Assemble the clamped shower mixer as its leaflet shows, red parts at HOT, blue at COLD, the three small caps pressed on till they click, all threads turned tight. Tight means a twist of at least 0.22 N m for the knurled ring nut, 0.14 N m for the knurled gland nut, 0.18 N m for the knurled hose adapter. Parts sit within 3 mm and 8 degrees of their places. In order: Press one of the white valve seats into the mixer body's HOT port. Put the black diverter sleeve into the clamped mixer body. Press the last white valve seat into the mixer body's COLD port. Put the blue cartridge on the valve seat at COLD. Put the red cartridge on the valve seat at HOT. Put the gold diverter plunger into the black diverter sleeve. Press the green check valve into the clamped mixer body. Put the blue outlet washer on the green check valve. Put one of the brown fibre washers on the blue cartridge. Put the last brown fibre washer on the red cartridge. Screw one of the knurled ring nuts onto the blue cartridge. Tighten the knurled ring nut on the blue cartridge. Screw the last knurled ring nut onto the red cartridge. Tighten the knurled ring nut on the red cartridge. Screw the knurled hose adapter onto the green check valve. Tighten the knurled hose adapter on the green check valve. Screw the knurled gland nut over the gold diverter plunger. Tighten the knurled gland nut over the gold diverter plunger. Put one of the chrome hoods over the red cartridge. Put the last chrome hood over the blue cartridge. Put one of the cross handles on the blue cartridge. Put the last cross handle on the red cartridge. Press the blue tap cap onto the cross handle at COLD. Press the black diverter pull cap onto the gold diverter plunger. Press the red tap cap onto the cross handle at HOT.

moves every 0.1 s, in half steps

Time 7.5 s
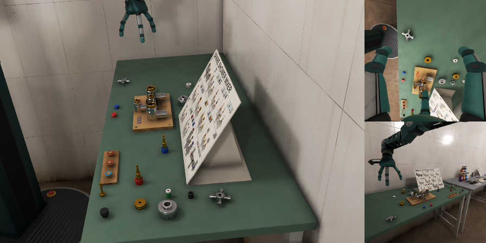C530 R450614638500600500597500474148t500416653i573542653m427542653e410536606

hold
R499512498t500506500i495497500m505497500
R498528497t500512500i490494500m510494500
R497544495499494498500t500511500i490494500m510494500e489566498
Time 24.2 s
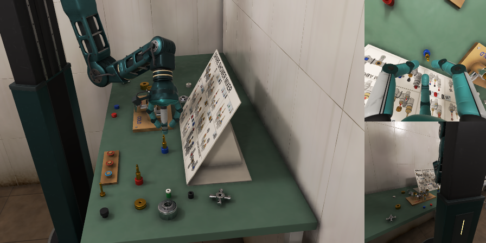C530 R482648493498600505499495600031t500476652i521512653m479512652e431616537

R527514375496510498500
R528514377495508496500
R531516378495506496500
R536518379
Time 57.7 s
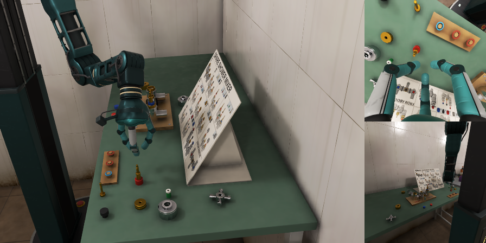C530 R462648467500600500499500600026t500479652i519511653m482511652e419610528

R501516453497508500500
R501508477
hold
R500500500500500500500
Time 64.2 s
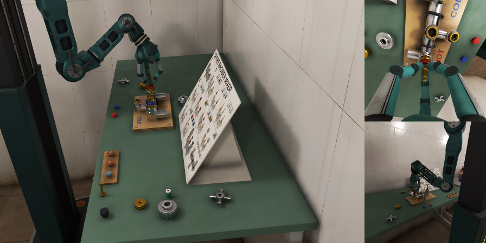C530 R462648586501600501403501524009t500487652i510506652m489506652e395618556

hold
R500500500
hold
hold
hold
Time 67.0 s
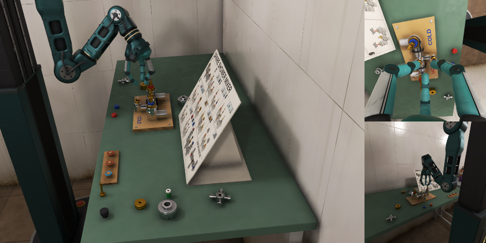C530 R457636557501600501419500559026t500479652i518511653m482510652e393618555

R479520385498552501500
R481522386498554501500
R479522385497554500500
R478522383497554500500
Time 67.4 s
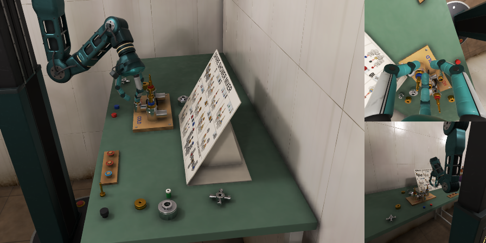C530 R452640532501600501448499586026t500479652i518511653m482510652e388618555

R479522380496552501500
R479522377497550502500
R479522377498546501500
R479522377497542500500
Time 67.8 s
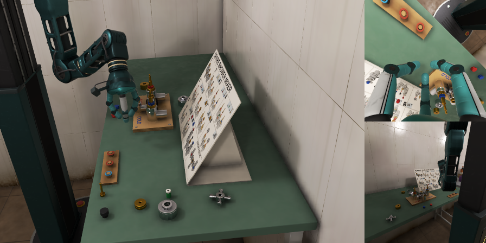C530 R448645506500600501482499598026t500479652i518511653m482510652e394618554

R479522377497538500500
R479522377498536501500
R479522377497532502500
R480522375496530501500
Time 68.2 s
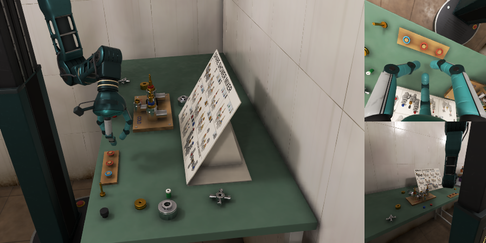C530 R443650480500600501507499600026t500479652i518511653m482510652e403617544

R481522376497526500500
R480522379498522501500
R480520389498518501500
R483518404497516500500
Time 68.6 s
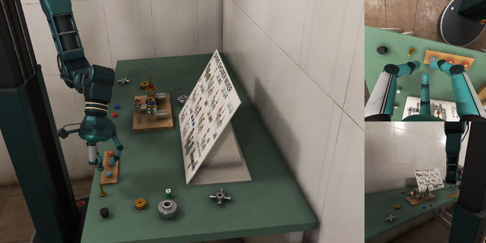C530 R438654455500600501523499597026t500479652i518511653m482510652e409612529

R488516428497512500500
R492514451
R497508475497502500500
hold
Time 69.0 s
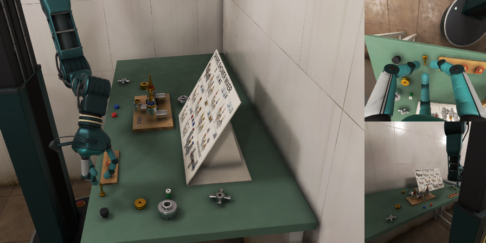C530 R437657446500600501527499596026t500479652i518511653m482510652e411609521

hold
hold
R503516500
R503532500
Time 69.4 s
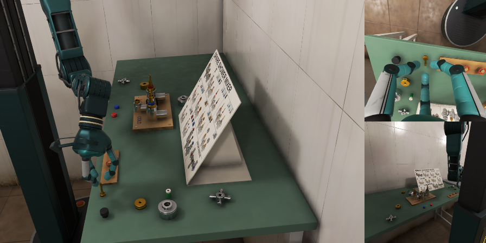C530 R437659447500600500527500596026t500479652i518511653m482510652e411609521

R501542502
R501542502
R501534502
R500522500
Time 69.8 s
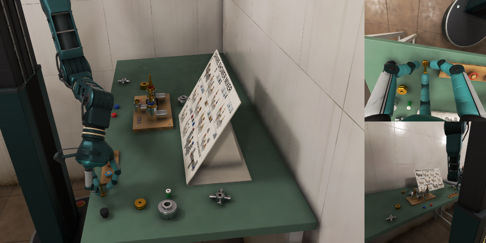C530 R437667447500600500527500596026t500479652i518511653m482510652e411609522

R498512501
hold
R500500500
hold
Rt500502500i497498500m502499500
Rt500504500i495497500m504498500
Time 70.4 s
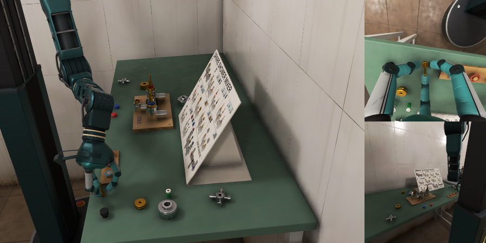C530 R437668447500600500527500596025t500479652i518510653m482510652e411610522

hold
Rt500504500i495497499m504498500
Rt500504500i495497499m504498500
Rt500504500i495497500m504498500
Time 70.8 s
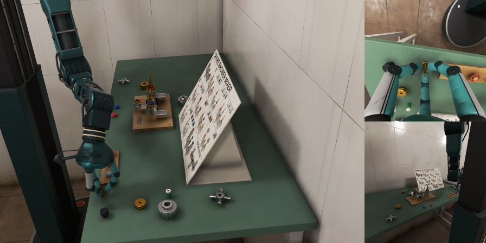C530 R437668447500600500527500596014t500484652i512507652m486508652e411610522

Rt500504500m504497500
Rt500504500i496498500m504497500
Rt500504500i495497500m505497500
Rt500504501i495497500m505497500
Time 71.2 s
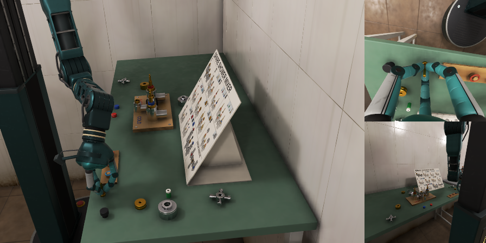C530 R437668447500600500527500596004t500489652i508505653m491505653e411610522

Rt500501500i498499499m501499499
Rt500503498i495497496m505497496
Rt500507495i490494493m509495493
Rt500509495i489493492m511493493
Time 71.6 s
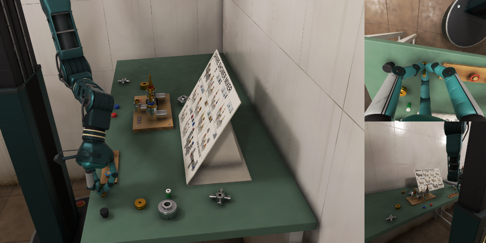C530 R437668447500600500527500596002t500489653i507504653m492505652e411610522

R500496500t500508496
R501482504
R503468510i490494494
R507464534500496500500
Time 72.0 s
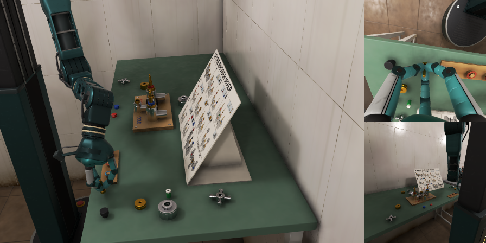C530 R437664448500600500527500596001t500490652i506504652m492504652e411610523

R513464560500490500500
R520466587500484500500
R525466605500482500500
R527468618501478502500
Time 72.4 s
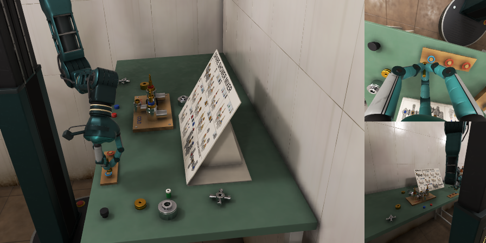C530 R441656465500600499518501598001t500490652i506504652m492504652e407615535

R527470621501474502500
R526470619503472500500
R527468618503470500500
R528468620503466500500
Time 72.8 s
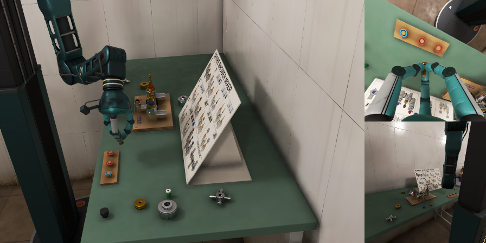C530 R447649490500600499497501600001t500490652i506504652m492504652e401618548

R528470620502462499500
R528470620502458499500
R528468620503456500500
R528468620503452500500
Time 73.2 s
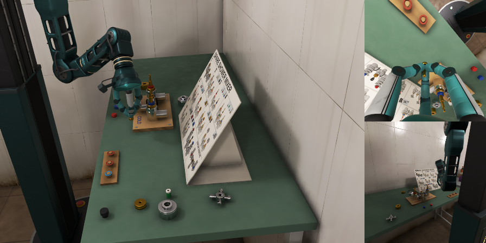C530 R453642516500600498468502595001t500490652i506504652m492504652e394618554

R528470620503450500500
R528470620503448500500t500508496i491494494m509494495
R528472620503448500500
R527486614503452500500
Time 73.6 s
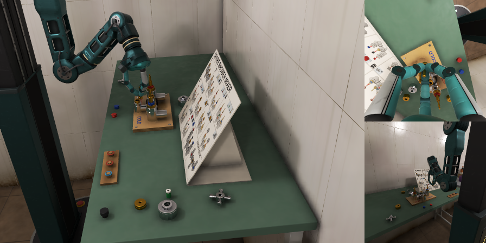C530 R459636542500600498435502576001t500490652i506504652m492505652e394618555

R524504603503456500500
R523528591503460500500
R521544581503466500500
R515544563504476499500
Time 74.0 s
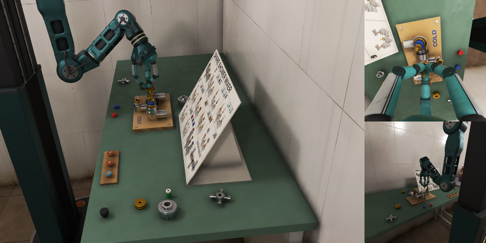C530 R463641561500600498416501554001t500490652i506504652m492505652e395618555

R511532544503484498500i491494494m509493494
R506516523502492499500
hold
hold
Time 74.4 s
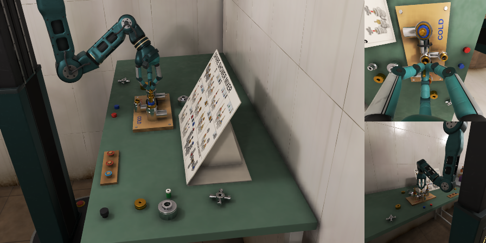C530 R464645567500600499412501547001t500490652i506504652m492504652e394618555

Ri491494494m509493494
Ri491494494m509493494
R499504498500500497500i491494494m509493494
R496508498i491494494m509493494
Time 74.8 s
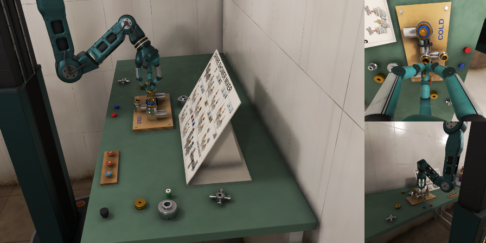C530 R464645567501600500412501547001t500490652i506504652m492504652e394618555

R497514500i491494494m509493494
R498516501i491494494m509493494
R500516500i491494494m509493494
R500514500i491494495m509493495
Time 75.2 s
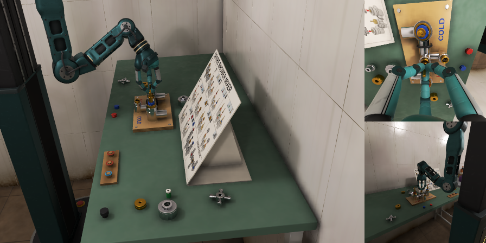C530 R464648567502600500412502547001t500490652i506504652m492504652e392618554

R500512500i491494495m509493495
R500510500t500508495i491494494m509493494
R500506500i491493494m509493494
Ri491493494m509493494
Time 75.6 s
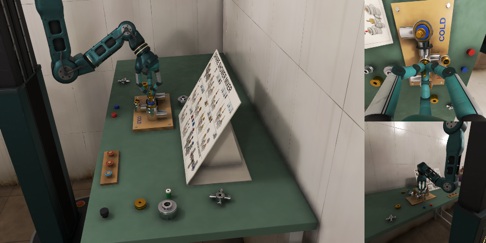C530 R464650567502600500412501547001t500490651i506504652m492504652e391618554

R500500500i491494494m509493494
Ri491494494m508493494
Rt500506497i493495496m506495496
Rt500502499i498498499m502498499
Rt500499500i501500500m499500500
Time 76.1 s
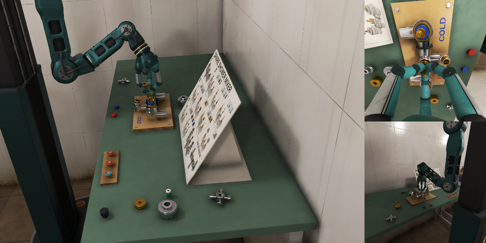C530 R464651567502600500412502547003t500489652i507504653m491505652e391618554

R500498500t500499500i501501500
Rt500498500i502501500m499501500
Rt500498500m498501500
Rt500496500i503502500m496502500
Rt500497500i505503500m496502500
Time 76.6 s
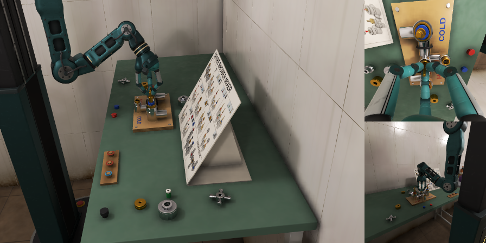C530 R464650567502600500412502547008t500486652i509505653m489506652e391618554

hold
Rm498501500
Rt500500501
hold
Rt500499500
hold
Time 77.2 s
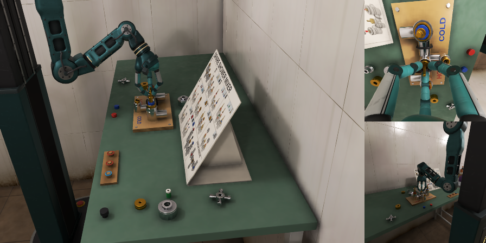C530 R464650567502600500412502547015t500484652i514508653m486508652e391618554

hold
R500484500t500497500i503502500m497502500
R500464500t500495500i505503500m495503500
R501444494
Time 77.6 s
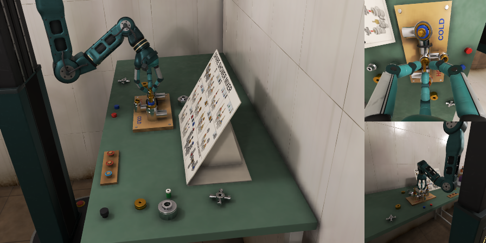C530 R464645567502600500412502547022t500480652i517510652m483510652e392618554

R503434483500504500500
R507440458500512500500
R512454430498522501500
R516466405498528501500
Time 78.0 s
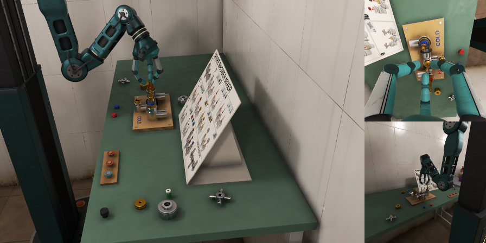C530 R466633556502600500418502557026t500479652i519511653m481511652e399618556

R519478388500532500500
R522498382500532500500
R520516380498530501500
R520526380498528501500
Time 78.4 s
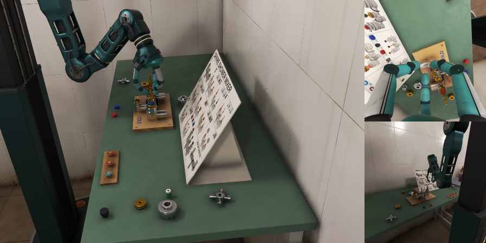C530 R470634531501600500433501574026t500478652i519511653m481511652e406617553

R520528380498526501500
R520528380497522500500
R520528380497520500500
R520530380497518500500
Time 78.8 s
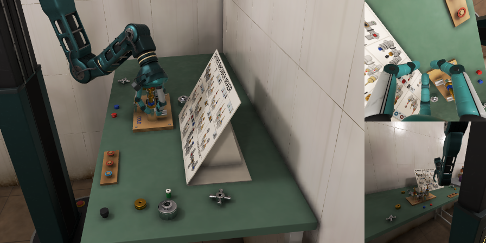C530 R474640505500600500446500584026t500478652i519511653m481511652e412615546

R522530382499514498500
R522528382499512498500
R520528380497510500500
R520528380497508500500
